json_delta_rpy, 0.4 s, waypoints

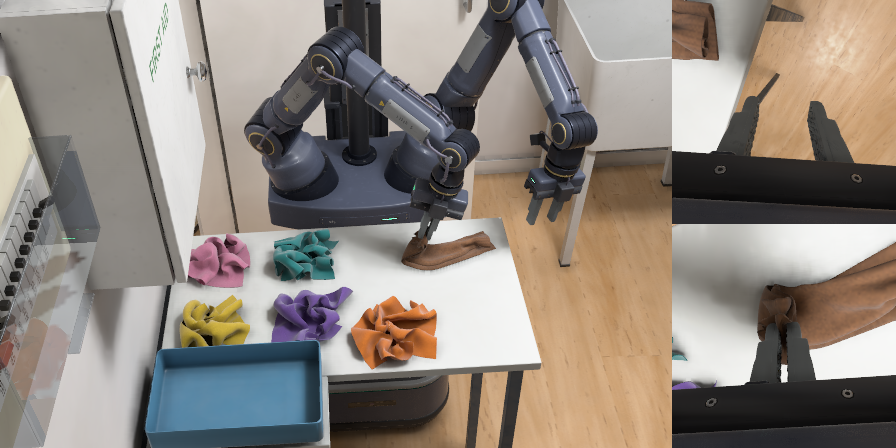R 371 124 945, 0 -27 -96, 17 95 -27, 5. L 360 373 960, 0 -17 -98, -31 94 -17, 42. Base. Camera 1709 -53 2169, -75 -1 -66, 3 100 -5

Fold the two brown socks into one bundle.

{"right": {"position": {"x": 6.4, "y": 27.2, "z": -30.0}, "rotation": {"roll": -5.0, "pitch": 1.6, "yaw": 5.4}, "grip": 0.00}, "left": {"position": {"x": 0.1, "y": 0.2, "z": 0.0}}, "base": {"forward": 0.1, "left": 0.1, "turn_left": 0.0}}
